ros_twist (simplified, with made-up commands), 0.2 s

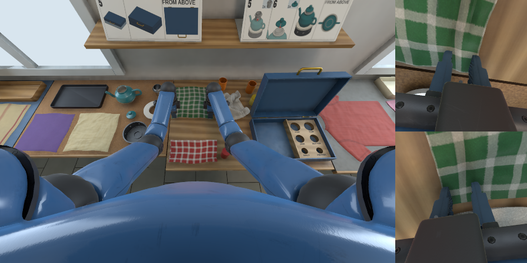R 612 -79 13, 0 0 -100, 100 -1 0, 30. L 614 150 13, 0 0 -100, -100 0 0, 27. Base. Head 0 63. Camera 92 0 784, 46 0 -89, 0 -100 0

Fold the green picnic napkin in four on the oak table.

right_twist: {linear: {x: 0.000, y: 0.000, z: 0.000}, angular: {x: 0.00, y: 0.00, z: 0.00}}
right_gripper: {position: 0.027}
left_twist: {linear: {x: 0.001, y: 0.000, z: 0.005}, angular: {x: 0.00, y: 0.00, z: 0.00}}
left_gripper: {position: 0.027}
cmd_vel: {linear: {x: 0.000, y: 0.000}, angular: {z: 0.00}}
head: {pan: 0.00, tilt: 0.00}
